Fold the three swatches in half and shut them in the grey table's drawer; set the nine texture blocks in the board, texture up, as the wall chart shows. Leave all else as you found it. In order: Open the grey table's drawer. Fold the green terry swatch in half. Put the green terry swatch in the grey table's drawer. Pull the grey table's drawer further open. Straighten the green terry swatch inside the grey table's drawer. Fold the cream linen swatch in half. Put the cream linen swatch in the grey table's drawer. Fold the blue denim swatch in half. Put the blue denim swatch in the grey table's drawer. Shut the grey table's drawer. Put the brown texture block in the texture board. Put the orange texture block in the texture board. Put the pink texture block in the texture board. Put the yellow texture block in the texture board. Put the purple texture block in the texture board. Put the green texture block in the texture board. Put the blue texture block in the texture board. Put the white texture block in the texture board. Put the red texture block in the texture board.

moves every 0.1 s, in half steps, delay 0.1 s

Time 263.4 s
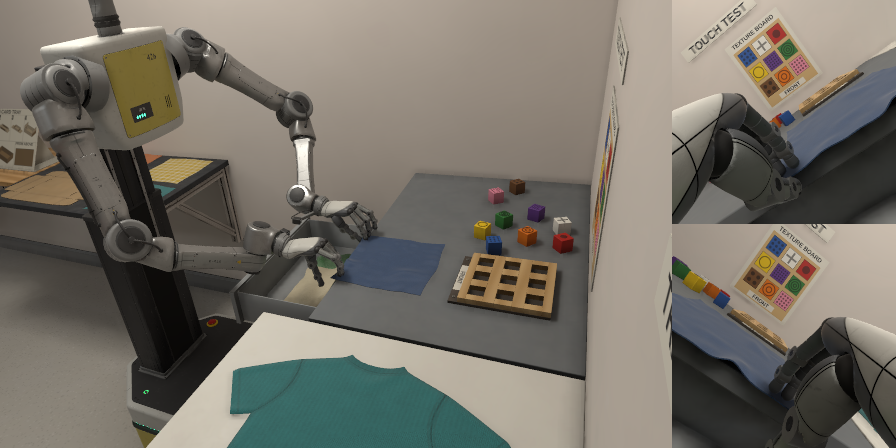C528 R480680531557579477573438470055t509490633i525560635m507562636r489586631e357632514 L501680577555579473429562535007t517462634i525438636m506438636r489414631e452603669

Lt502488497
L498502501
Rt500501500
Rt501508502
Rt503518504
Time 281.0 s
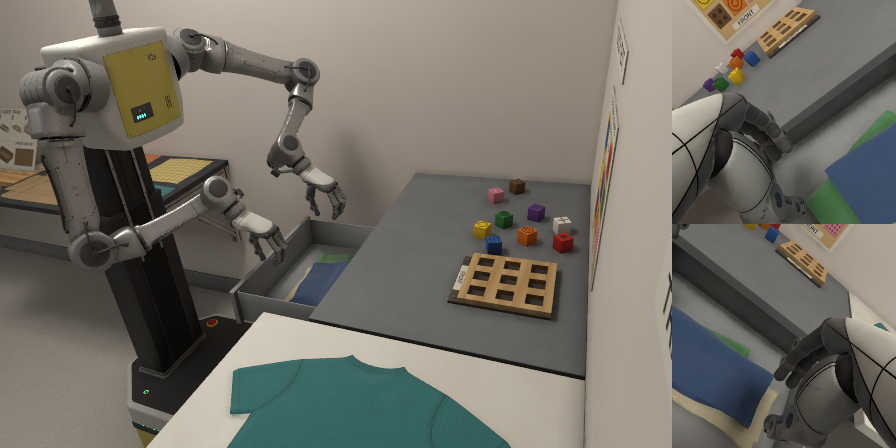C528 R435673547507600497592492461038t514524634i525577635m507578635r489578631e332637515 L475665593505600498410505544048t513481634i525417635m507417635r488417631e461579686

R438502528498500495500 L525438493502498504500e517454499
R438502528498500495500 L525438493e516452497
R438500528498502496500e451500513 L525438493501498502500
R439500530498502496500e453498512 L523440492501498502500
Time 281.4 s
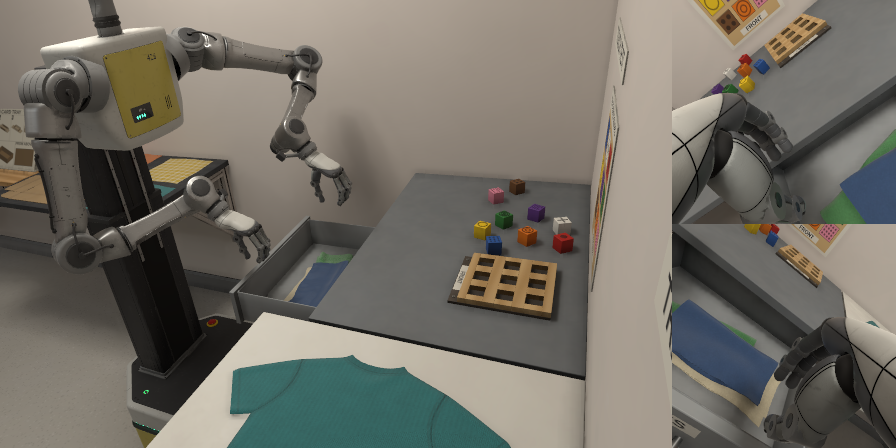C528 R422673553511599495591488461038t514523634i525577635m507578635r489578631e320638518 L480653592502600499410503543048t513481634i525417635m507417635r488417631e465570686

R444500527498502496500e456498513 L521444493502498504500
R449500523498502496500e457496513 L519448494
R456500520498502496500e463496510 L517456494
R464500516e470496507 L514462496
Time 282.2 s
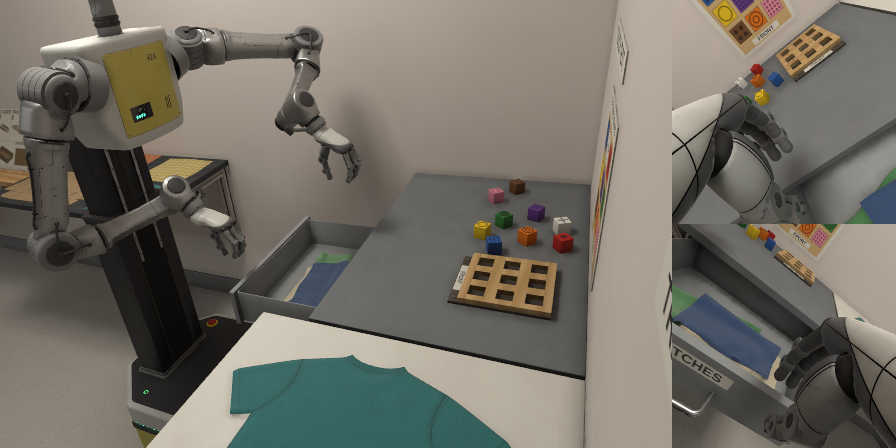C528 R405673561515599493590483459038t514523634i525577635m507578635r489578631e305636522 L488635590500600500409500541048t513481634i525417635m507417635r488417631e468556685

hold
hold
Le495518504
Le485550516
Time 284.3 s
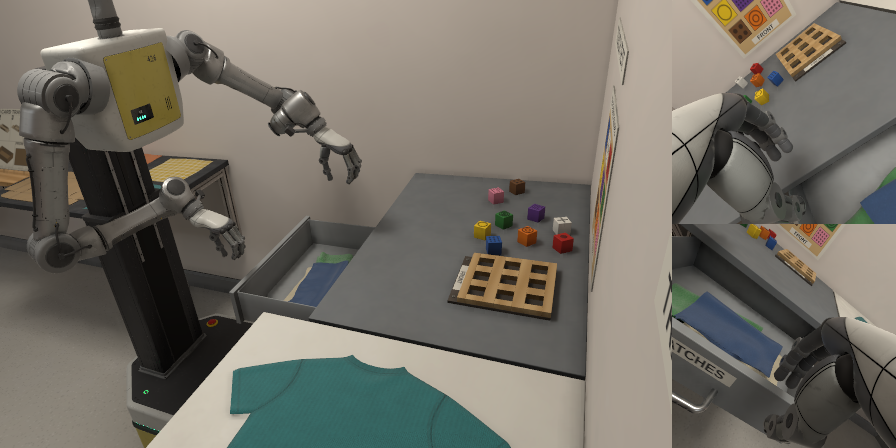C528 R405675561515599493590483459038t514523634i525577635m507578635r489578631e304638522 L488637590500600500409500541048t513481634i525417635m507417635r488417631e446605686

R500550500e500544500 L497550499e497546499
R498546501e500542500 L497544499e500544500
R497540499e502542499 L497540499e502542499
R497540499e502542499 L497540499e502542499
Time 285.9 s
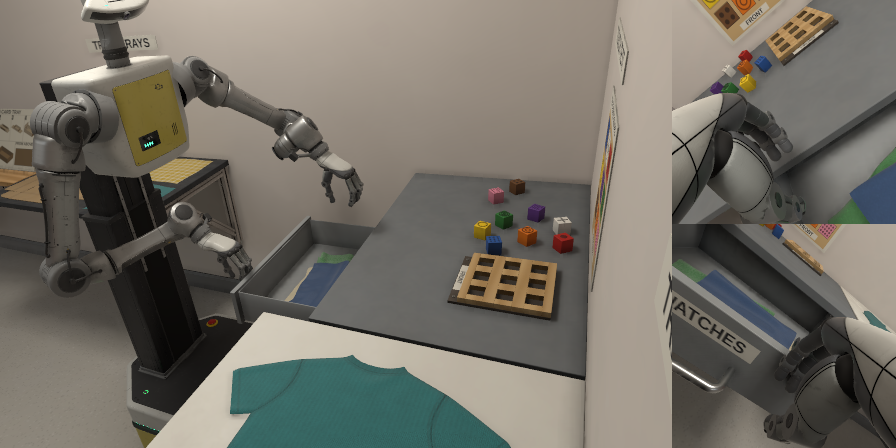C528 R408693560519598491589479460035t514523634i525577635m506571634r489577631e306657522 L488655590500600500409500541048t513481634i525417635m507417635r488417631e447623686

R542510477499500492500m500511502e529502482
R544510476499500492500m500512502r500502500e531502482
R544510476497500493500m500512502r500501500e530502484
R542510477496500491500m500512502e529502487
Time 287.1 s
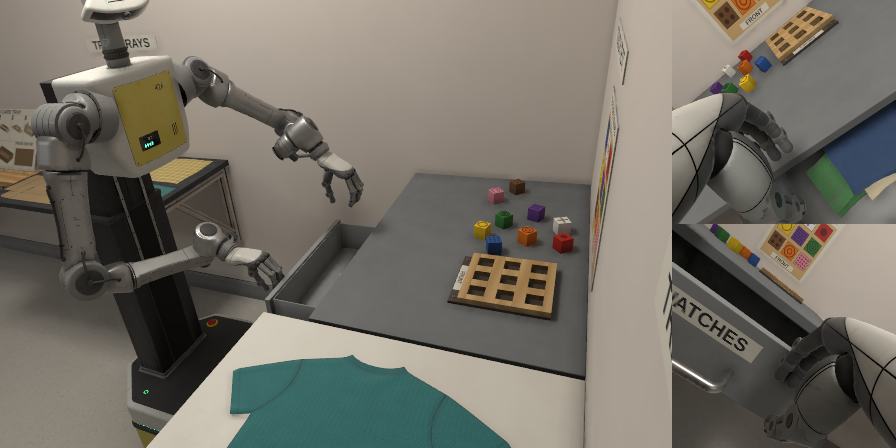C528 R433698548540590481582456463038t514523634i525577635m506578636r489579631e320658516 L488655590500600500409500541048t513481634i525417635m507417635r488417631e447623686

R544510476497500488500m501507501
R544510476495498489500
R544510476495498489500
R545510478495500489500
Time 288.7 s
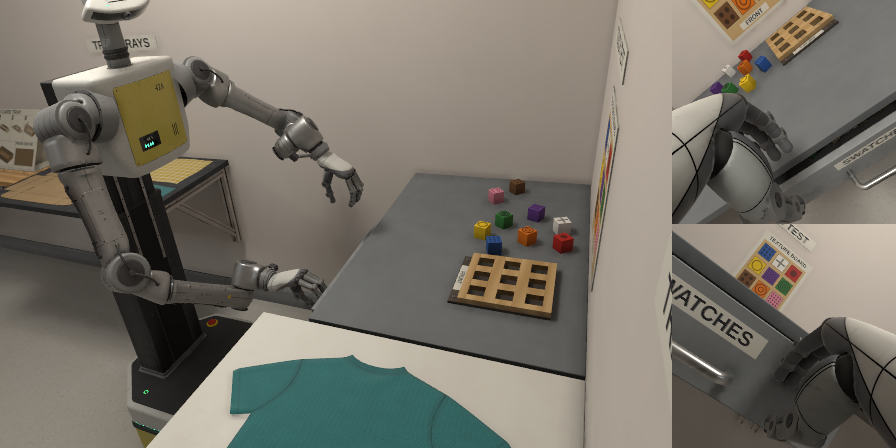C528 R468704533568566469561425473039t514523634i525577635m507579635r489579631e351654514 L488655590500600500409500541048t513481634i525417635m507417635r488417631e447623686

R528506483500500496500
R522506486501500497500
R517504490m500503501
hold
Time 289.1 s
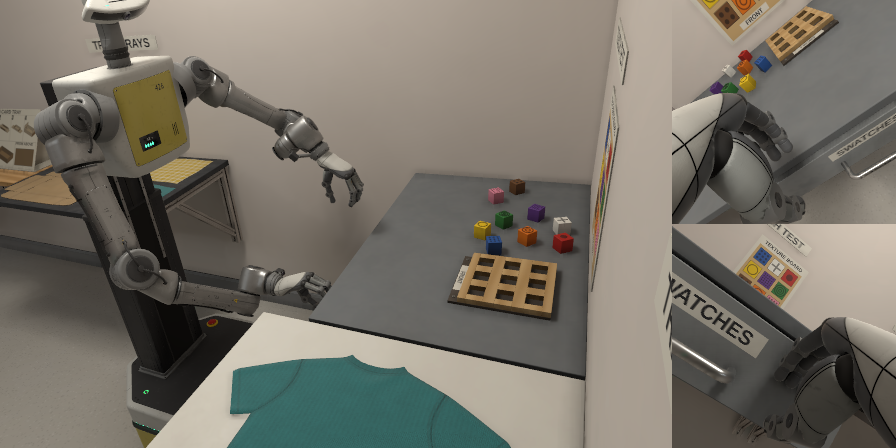C528 R472705531570563468558423474038t514523634i525577635m507579635r489579631e355653514 L488655590500600500409500541048t513481634i525417635m507417635r488417631e447623686

R505502496501498502500
Rm500502501
R503502497501500502500
hold
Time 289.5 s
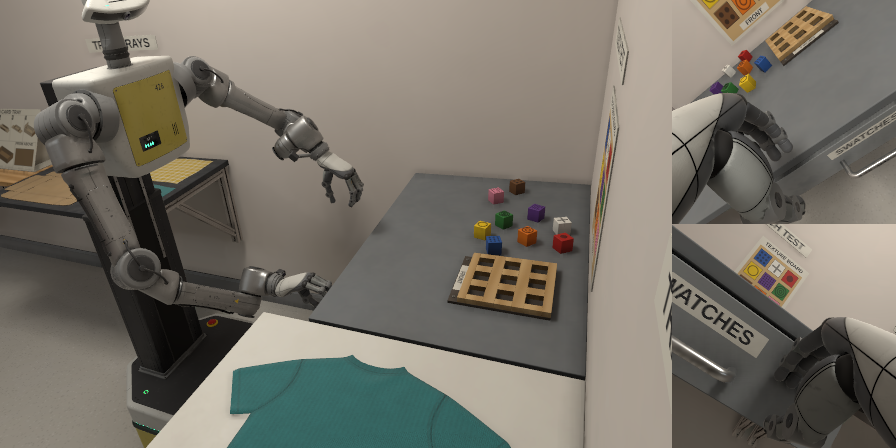C528 R473705531571563468558423474038t514523634i525577635m507578636r489579631e356653514 L488655590500600500409500541048t513481634i525417635m507417635r488417631e447623686

R505502496
R506500493
R509500491
R512502492
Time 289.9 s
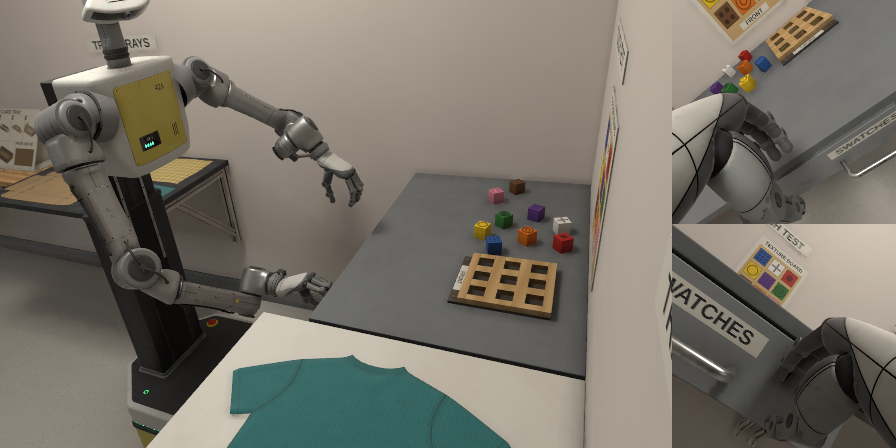C528 R473705530571563468558422474037t514523634i525577635m507577636r489579631e356653514 L488655590500600500409500541048t513481634i525417635m507417635r488417631e447623686

R514502492
R512500492
R511500491
R511502491
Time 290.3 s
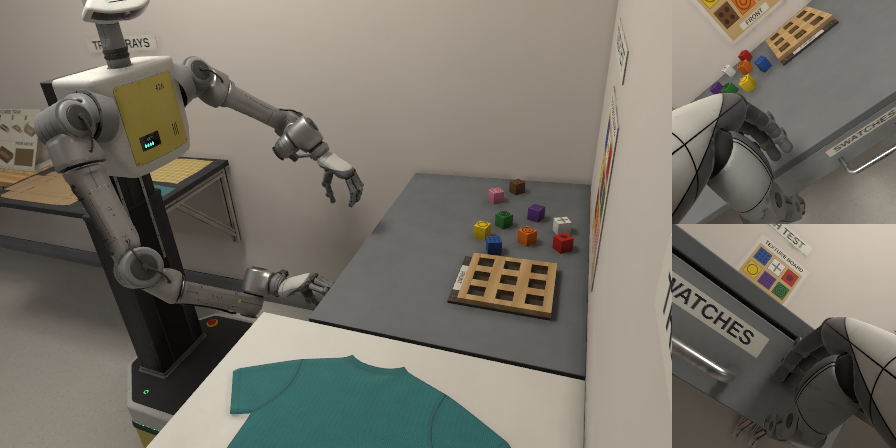C528 R475705530571563468558423474037t514523634i525577635m507576635r489579631e358652515 L488655590500600500409500541048t513481634i525417635m507417635r488417631e447623686

R513502490
R514500492m499505501
R514500492
R513502490
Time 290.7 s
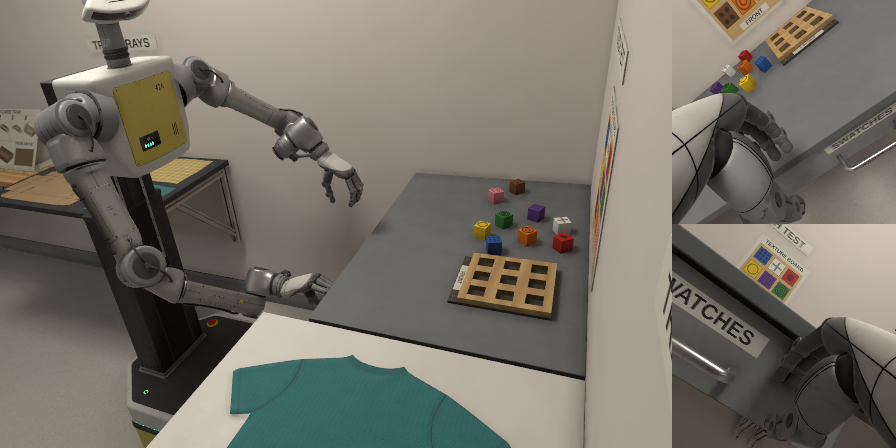C528 R477705529571563468557422474037t514523634i525577635m506575635r489579631e359652515 L488655590500600500409500541048t513481634i525417635m507417635r488417631e447623686

R515502489
R499502498501500502500m500509502
R497502497i501502501m501510502
Rm501509502
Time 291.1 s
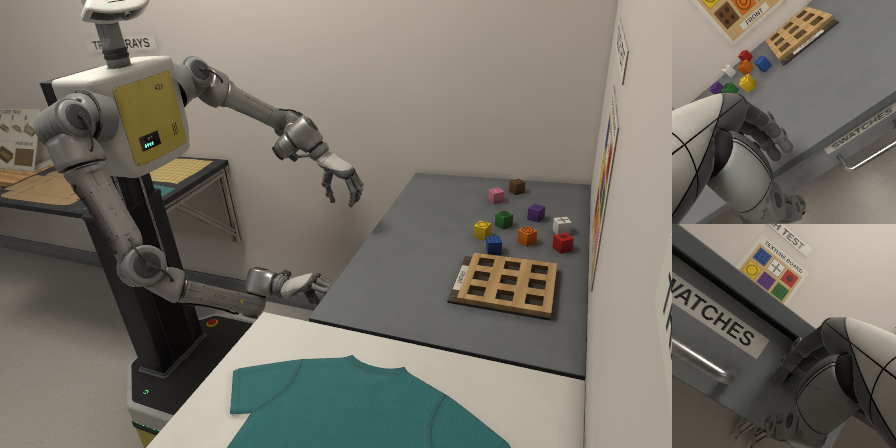C528 R477705529571563468557422474037t514523634i525577635m506577635r489579631e360652515 L488655590500600500409500541048t513481634i525417635m507417635r488417631e447623686

hold
Rm501508502
hold
R498498496502498504500
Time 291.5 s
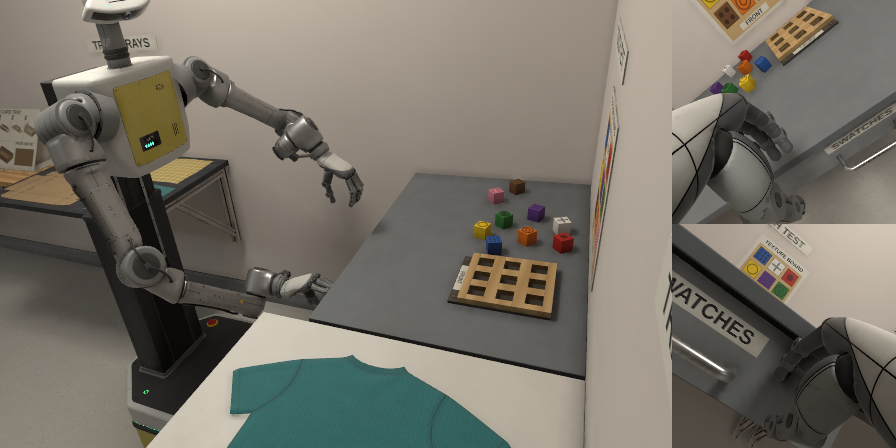C528 R476705529571563468557422474038t514523634i525578636m507577636r489579631e359652515 L488655590500600500409500541048t513481634i525417635m507417635r488417631e447623686

R487494499502498505500
R471486504503498507500m500507501
R457480511504496509500m500502500
R448474510505494511500m500495499
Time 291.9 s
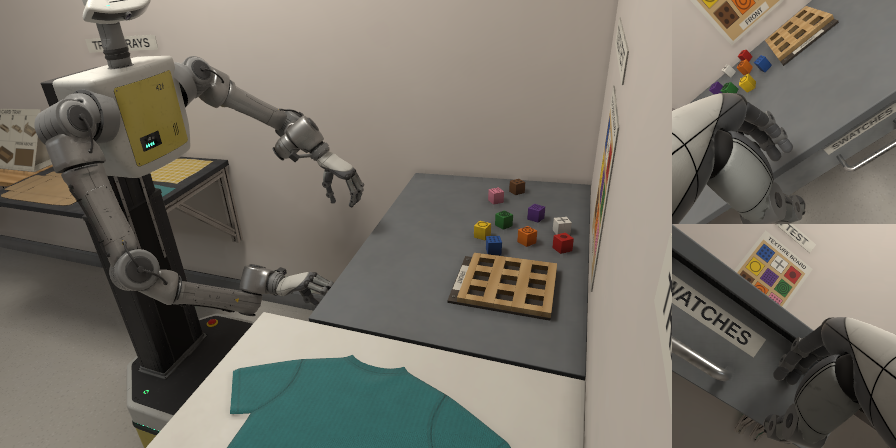C528 R473704530568566470561425473041t514524634i525578636m507584637r489579631e355653513 L488655590500600500409500541048t513481634i525417635m507417635r488417631e447623686

R448462506506492513500m500494499
R453452499506492517500
R465442490505490522500e453490460
R476436485506488524500e470482452
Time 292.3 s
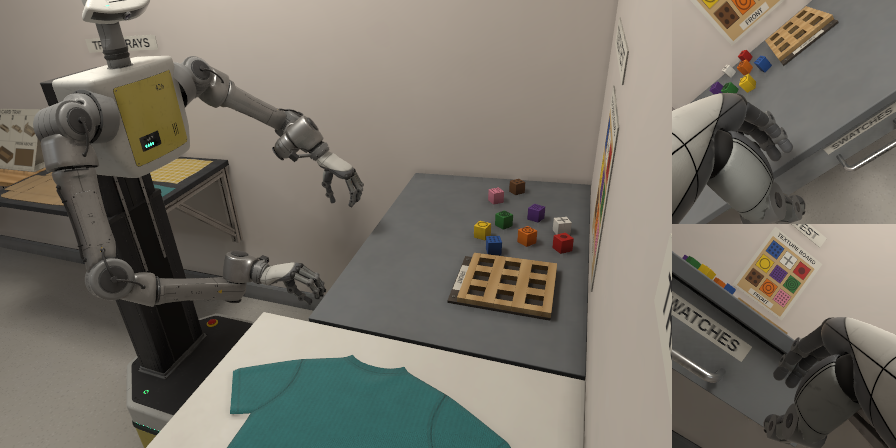C528 R462696531562575476571434474039t514523634i525578636m507579636r489579631e342653507 L488655590500600500409500541048t513481634i525417635m507417635r488417631e447623686

R483432481507488525500e486476445
R482432480507488525500e499468439
R482430480507488525500e509460432
R480430480507488525500e518450428
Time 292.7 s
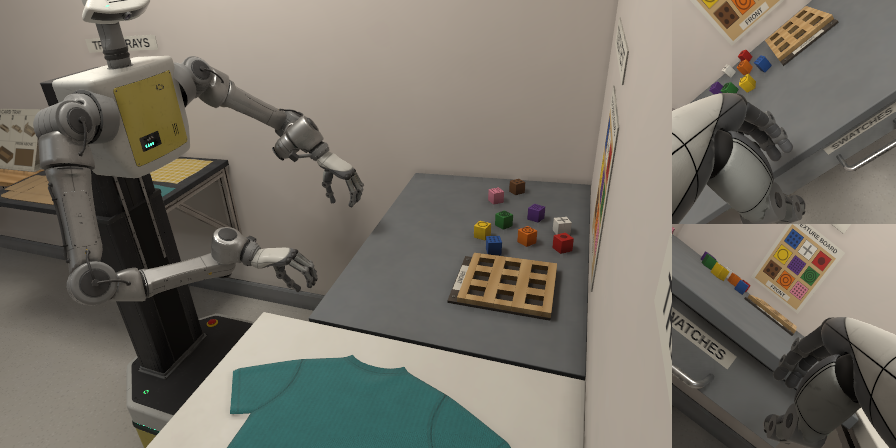C528 R458682527549586486583449478038t514523634i525578636m507578636r489579631e338649495 L488655590500600500409500541048t513481634i525417635m507417635r488417631e447623686

R480432480508488527500
R482438475505486526500
R483442466504484524500
R479448454504482523500
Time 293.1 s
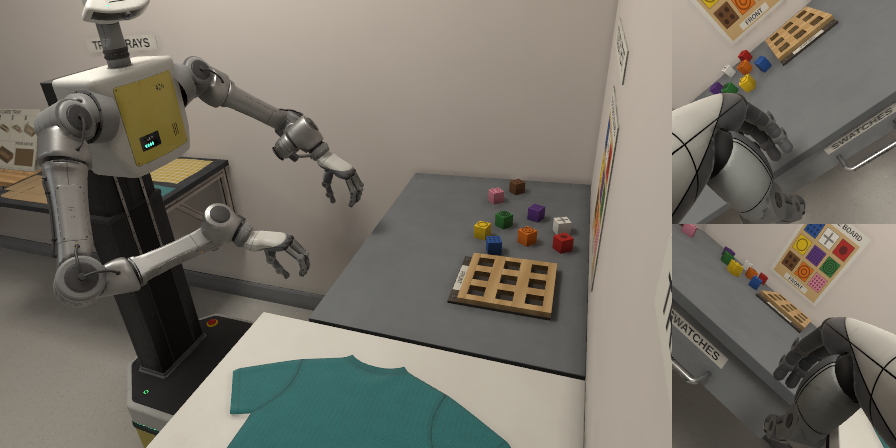C528 R453668521531595495594469486038t514524634i525578636m507578636r489579631e342633476 L488655590500600500409500541048t513481634i525417635m507417635r488417631e447623686

R478456442503480521500
R480462432499478518500e494396419
R481466428499478518500e492388424
R480466426499478518500
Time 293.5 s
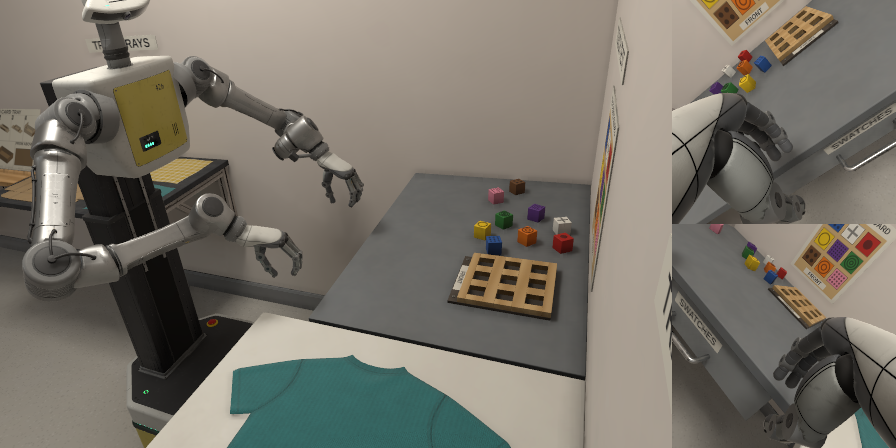C528 R450661510520598498598480500038t514524634i525578636m507578636r489579631e341619463 L488655590500600500409500541048t513481634i525417635m507417635r488417631e447623686

R480464426501478517500
R480464430501478517500
R482468436500480515500
R485472443499482513500
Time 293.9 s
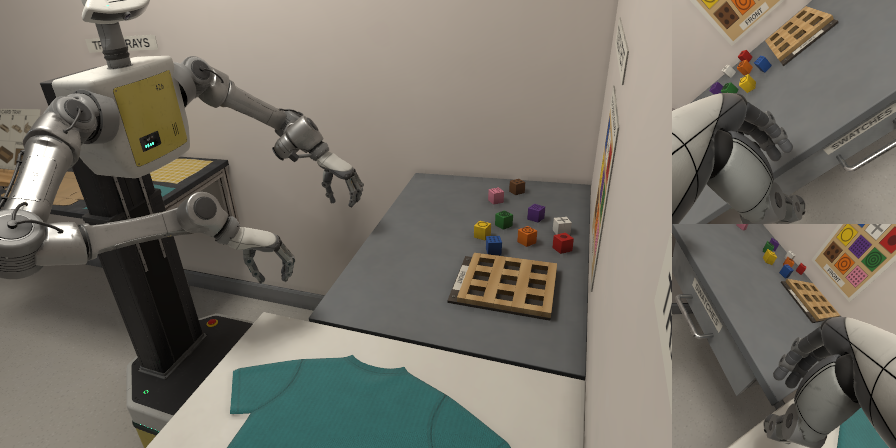C528 R445654495508600500598492516038t514524634i525578636m507578636r489579631e339595451 L488655590500600500409500541048t513481634i525417635m507417635r488417631e447623686

R486476454500486511500
R488478464500488509500
R490484474499492507500
R494490483500494504500
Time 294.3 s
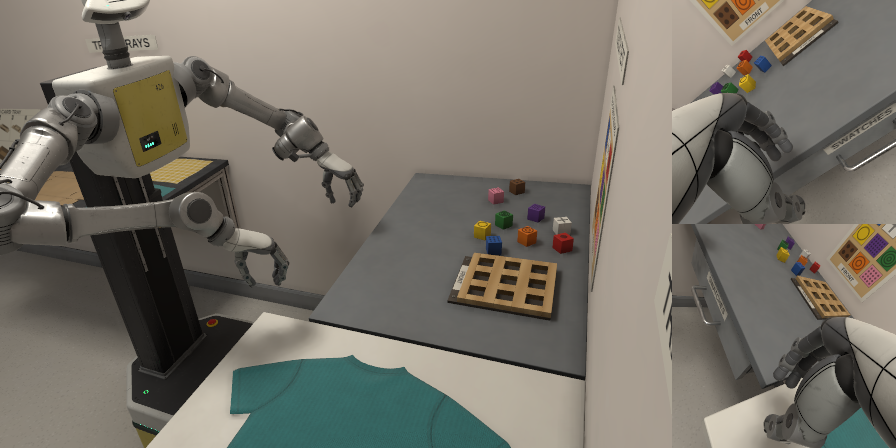C528 R442649485500600500596500526038t514524634i525578636m507578636r489579631e337578447 L488655590500600500409500541048t513481634i525417635m507417635r488417631e447623686

hold
hold
hold
hold
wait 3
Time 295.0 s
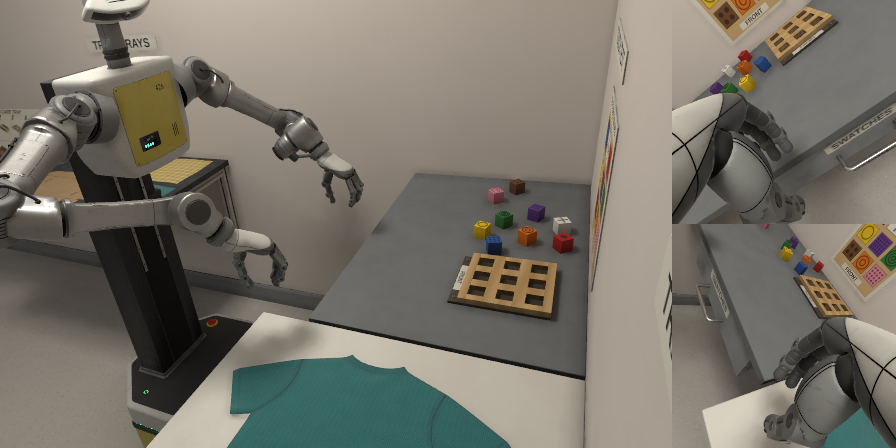C528 R442649484499600501596501528038t514524634i525578636m507578636r489579631e338577447 L488655590500600500409500541048t513481634i525417635m507417635r488417631e447623686

hold
B501500500
B506500500
B513500500
R501500502501500502500 B521500500
R503502501 B529500500
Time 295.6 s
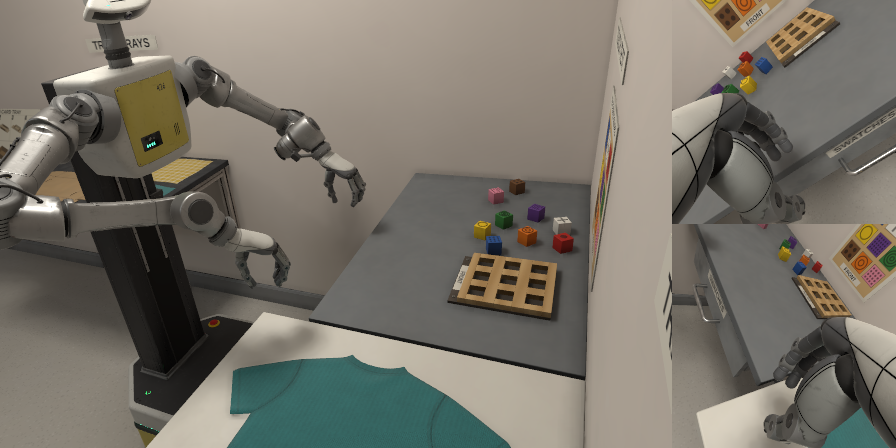C528 R445649483499600501596501528038t514524634i525578636m507578636r489579631e340577446 L491655589500600500409500541048t513481634i525417635m507417635r488417631e449623685

B536500500
B542500500
B547500500
B551499499
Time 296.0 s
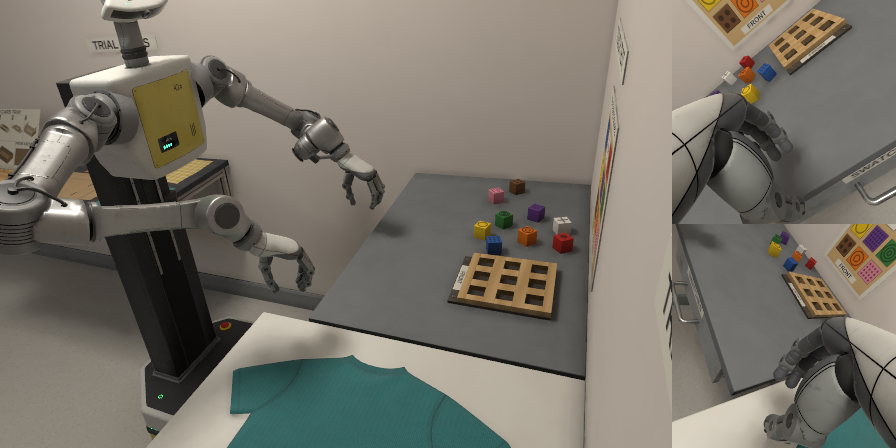C528 R460649477498600501596501528038t514524634i525578636m507578636r489579631e353577440 L505655582500600500409500541048t513481634i525417635m507417635r488417631e462623679

B555499499
B557500500
B558500500
B559500500
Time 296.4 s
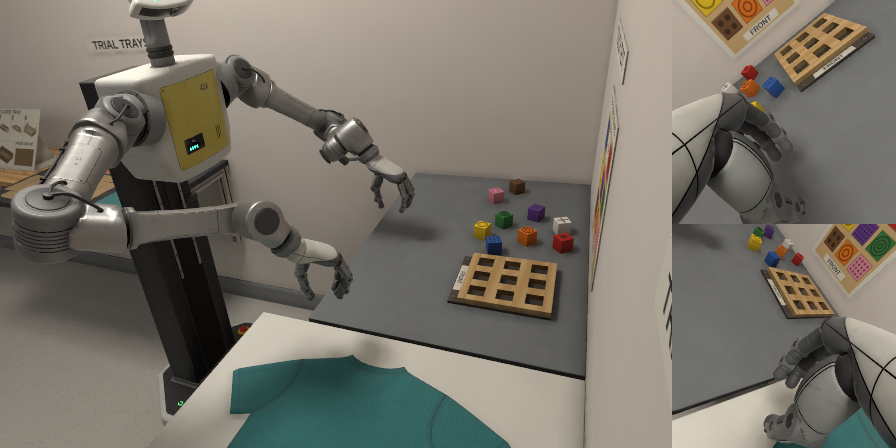C528 R480649467498600501596501528038t514524634i525578636m507578636r489579631e374577431 L526655572500600501409500542048t513481634i525417635m507417635r488417631e483623670

B558500500
B555500500
B551500500
B547500500
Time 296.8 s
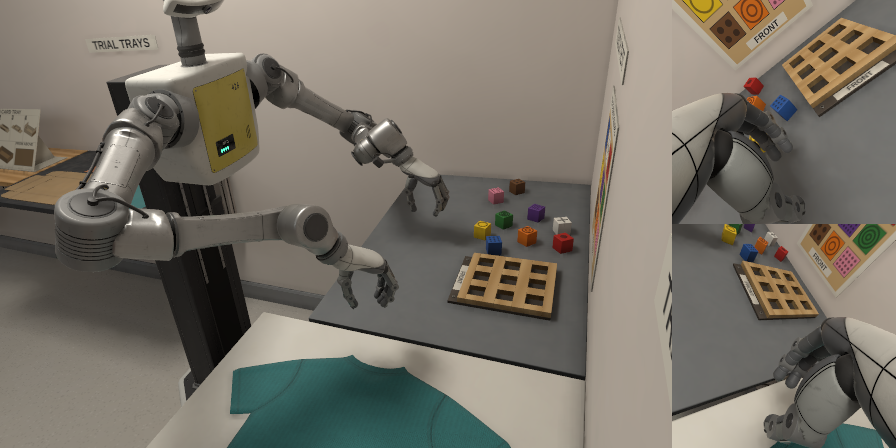C528 R502649457498600501596501527038t514524634i525578636m507578636r489579631e395576421 L548655562500600501409499542048t513481634i525417635m507417635r488417631e505623660

B543500499
B536499499
B529500500
B522500500
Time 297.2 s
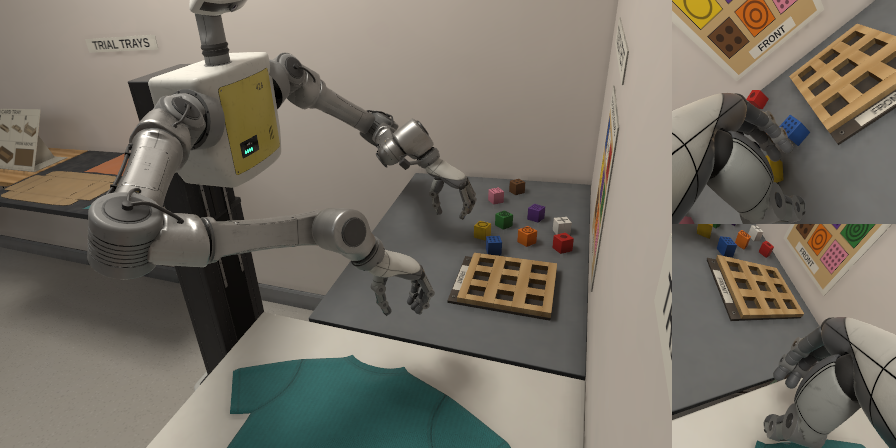C528 R518649450498600501596501527038t514524634i525578636m507578636r489579631e411576413 L564655555500600501409499542048t513481634i525417635m507417635r488417631e521623652

B514500500
B506500500
hold
hold
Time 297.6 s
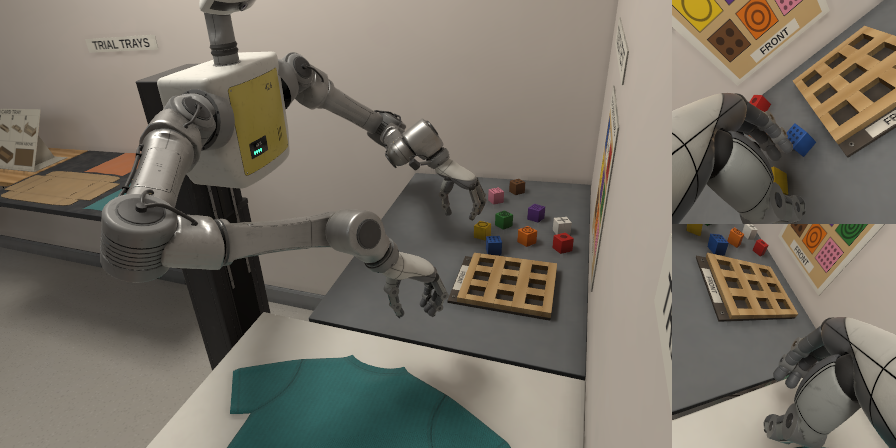C528 R522649448498600501596501527038t514524634i525578636m507578636r489579631e417576411 L568655553500600501409500542048t513481634i525417635m507417635r488417631e527623650

hold
hold
L510500513500496500500t500501500i500499500m500499500r500499500
L519500527500492500500t500503500i500497500m500497500r500497500
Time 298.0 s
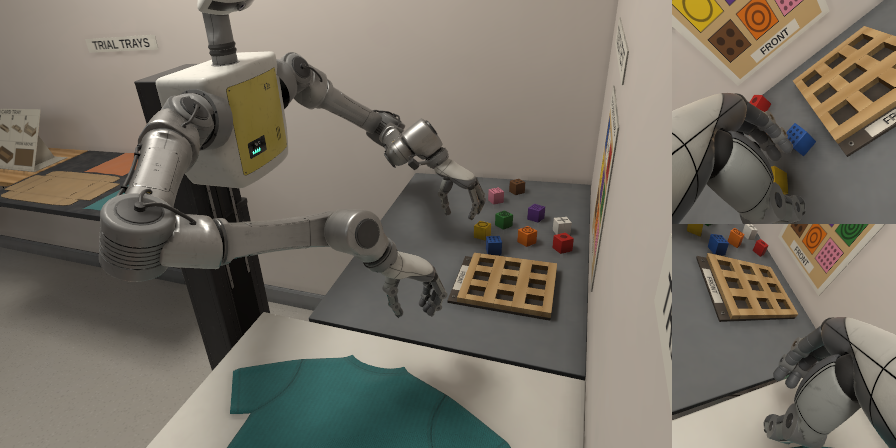C528 R522649448498600501596501527038t514524634i525578636m507578636r489579631e418577411 L568655553500600501409500542048t513481634i525417635m507417635r488417631e527623650

L530500541500488500500
L539500552499486498500
L546500563499484498500
L553500568499480498500
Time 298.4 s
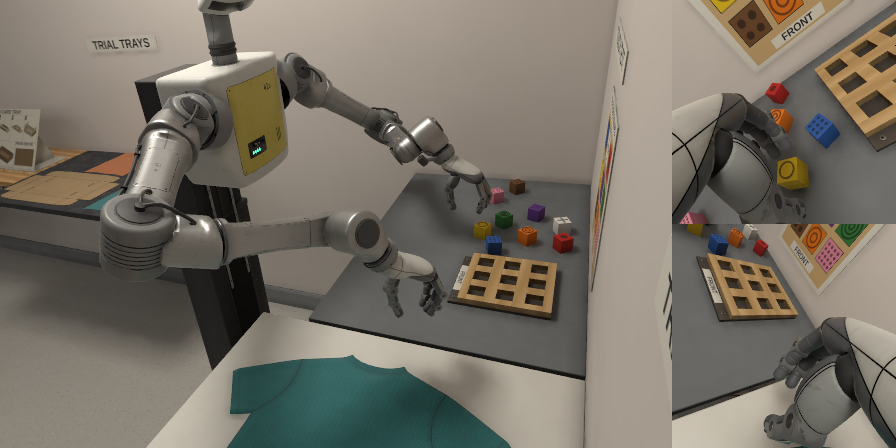C528 R522649448498600501596501527038t514524634i525578636m507578636r489579631e418576411 L575655562500600500406500533054t513484634i525414635m507414635r488414631e526621654

L556500571500478500500e495480533
L557498573499478498500e497478532
L555498574501480497500
L555502572501480497500
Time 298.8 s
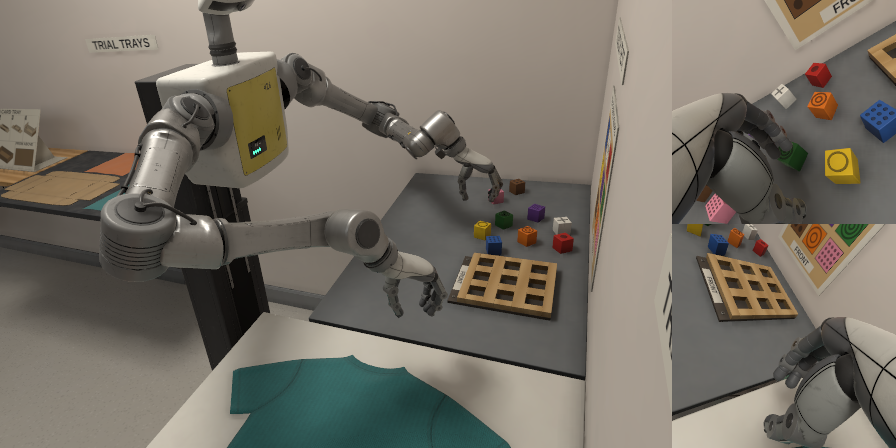C528 R522649448498600501596501527038t514524634i525578636m507578636r489579631e418577411 L587656577501600500402501518054t513484634i525414635m507414635r488414631e524617662

L557500573501478497500
L557500573499478498500
L556500571499480498500
L555500572501480497500e503482512
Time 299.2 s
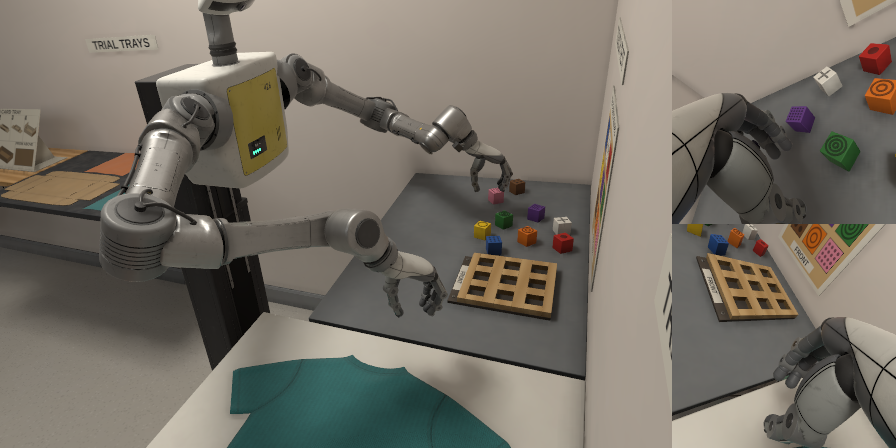C528 R522649448498600501596501527038t514524634i525578636m507578636r489579631e418577411 L600656592501600500400501503054t513484634i525414635m507414635r488414631e523615667

L555500572501478497500
L555498572501478497500
L555500572500480500500
L556500571499480498500
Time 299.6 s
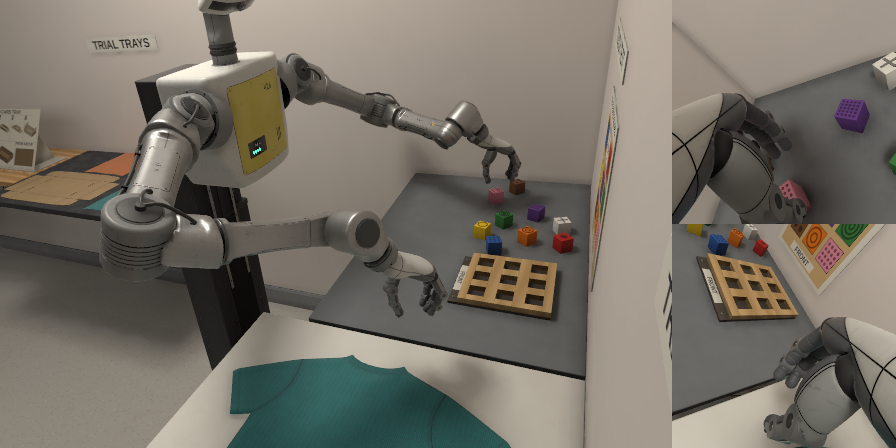C528 R522649448498600501596501527038t514524634i525578636m507578636r489579631e418577411 L611656607502600500401502488054t513484634i525414635m507414635r488414631e523611669

L559504568501480497500
L560506565501482497500
L557506558501486497500
L551508549502488499500e521490479
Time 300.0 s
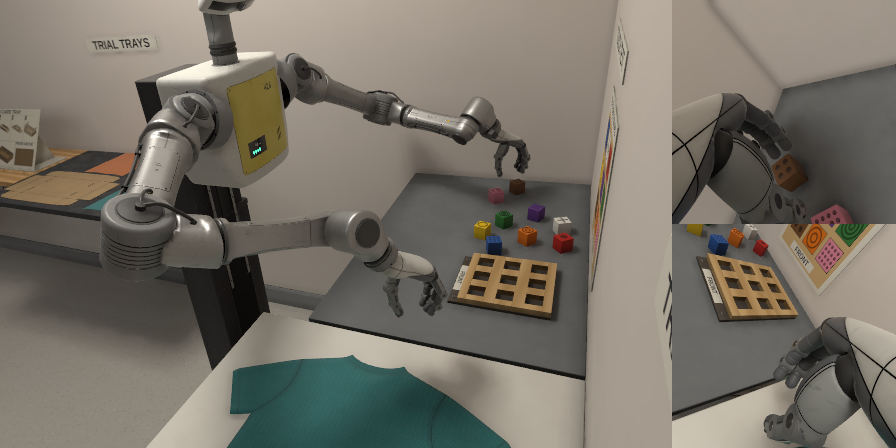C528 R522649448498600501596501527038t514524634i525578636m507578636r489579631e418577411 L624658622502600500403502475054t513484634i525414635m507414635r488414631e525610668

L538514535502490499500
L526518523501492497500
L512520512
L502518504
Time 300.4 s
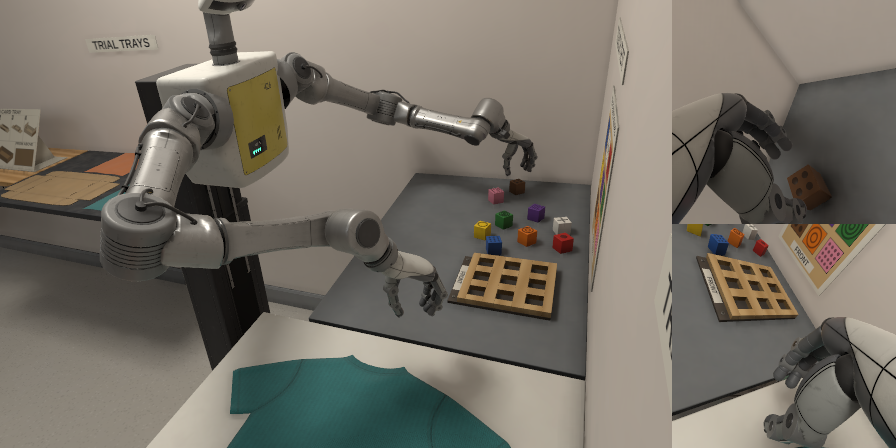C528 R522649448498600501596501527038t514524634i525578636m507578636r489579631e418576411 L632662629502600501405502469054t513484634i525414635m507414635r488414631e528609664

L496512500
hold
hold
L498502501t500498500i500501500m500502500r500502500
L498508501t500496500m500501500
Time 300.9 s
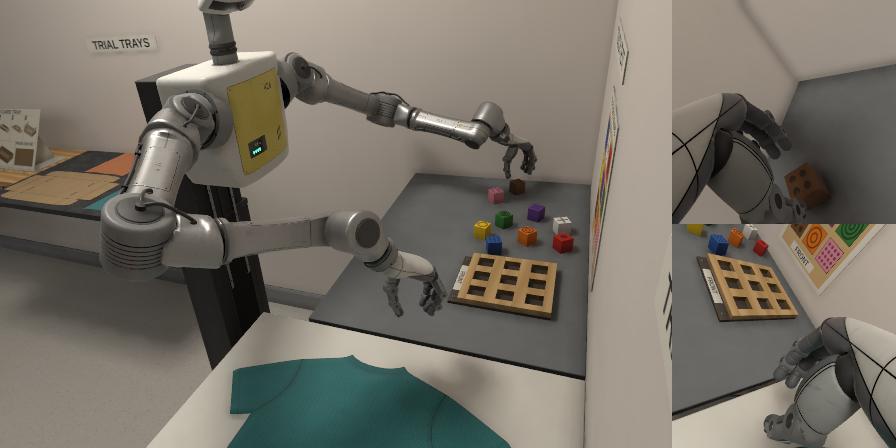C528 R522649448498600501596501527038t514524634i525578636m507578636r489579631e418576411 L632664629503600501405503469054t513484634i525414635m507414635r488414631e527610664

L498514501t501491499i499504500m500502499
L498518501t500499500i499500500m499500500
L496520502t500502500i500501500m500501500
L496520502500502500500
